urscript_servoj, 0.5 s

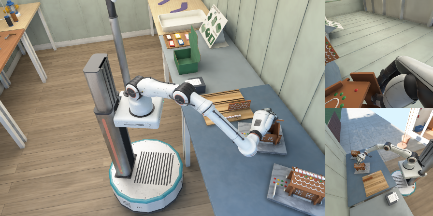R joints 29 68 54 -51 -108 66, 838 -104 161, 67 56 -50, -1 67 74, 4, tips 21 51 176, 34 76 178, 9 76 177, -14 61 80, -31 59 72. Torso joints 541. Base. Camera 441 -1157 1218, -15 72 -68, 99 13 -8
servoj([0.5069, 1.1847, 0.9408, -0.8988, -1.8886, 1.1462])
rq_move(248)
set_thumb([0.021, 0.051, 0.176])
set_index([0.034, 0.076, 0.178])
set_middle([0.009, 0.076, 0.177])
set_ring([-0.014, 0.061, 0.080])
set_little([-0.031, 0.059, 0.072])
set_torso([0.541])
set_base([0.000, 0.000, 0.0000])

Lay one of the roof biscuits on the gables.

servoj([0.5074, 1.2035, 0.9391, -0.8960, -1.8874, 1.1343])
rq_move(255)
set_thumb([0.022, 0.060, 0.174])
set_index([0.033, 0.071, 0.177])
set_middle([0.008, 0.071, 0.175])
set_ring([-0.015, 0.061, 0.080])
set_little([-0.030, 0.059, 0.073])
